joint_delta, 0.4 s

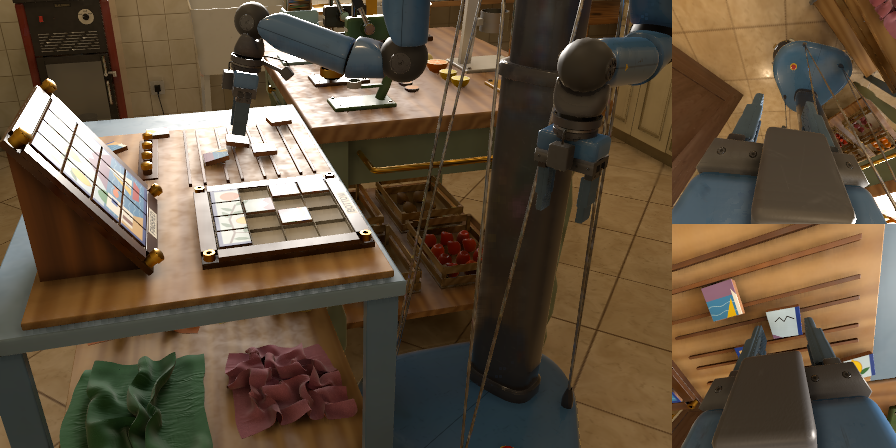R joints 58 -8 115 6 -97 -23, 283 -495 939, 18 -11 -98, -56 -83 -2, 56. L joints 4 -41 139 0 -99 -4, 190 223 949, 0 0 -100, 0 -100 0, 56. Torso joints 796. Base. Camera 1085 626 1399, -62 -63 -46, -71 70 -1

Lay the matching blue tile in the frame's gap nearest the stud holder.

R492507484494511509500 B500500500
